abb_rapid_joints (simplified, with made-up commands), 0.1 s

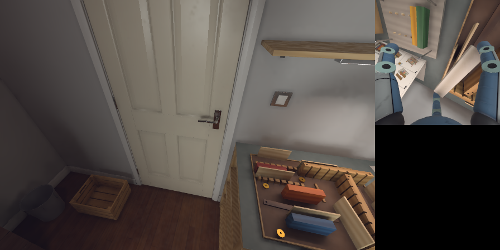R joints 43 52 47 -12 59 -112, 502 -552 1054, 6 -38 -92, 28 89 -35, 142, tips 0 -88 144, 79 42 143, -78 41 143. Torso joints 307. Base. Camera 54 229 1574, 78 18 -60, 22 -98 0
MoveAbsJ [43.3,52.4,47.1,-11.5,59.1,-112.4], v10, fine, tool0;
g_MoveTo 142.1;
Set_thumb [0.0,-87.5,144.0];
Set_index [78.6,41.8,143.2];
Set_middle [-78.3,41.4,143.5];
Set_torso [306.8];
Set_base [0.0,0.0,0.0];

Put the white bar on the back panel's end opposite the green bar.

MoveAbsJ [44.8,54.2,44.2,-12.5,59.9,-124.7], v150, fine, tool0;
Set_thumb [0.0,-88.4,143.5];
Set_index [65.8,40.2,148.0];
Set_middle [-65.6,40.0,148.2];
Set_base [0.0,-0.2,0.0];
